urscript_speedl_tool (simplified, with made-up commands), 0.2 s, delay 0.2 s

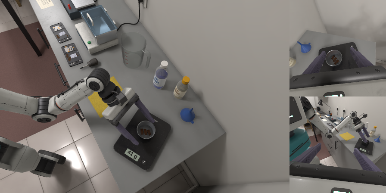R -241 531 -101, 0 41 91, 99 10 -5, 128. L 52 682 201, 60 68 -42, -57 0 -82, 95. Camera 1636, 8 89 45, 100 -8 0

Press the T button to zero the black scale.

right: speedl(in_tool([0.000, 0.000, 0.000, 0.00, 0.00, 0.00]), a=5)
right: rq_move(0)
left: speedl(in_tool([0.031, 0.103, 0.123, -0.19, 0.00, 0.16]), a=5)
left: rq_move(66)
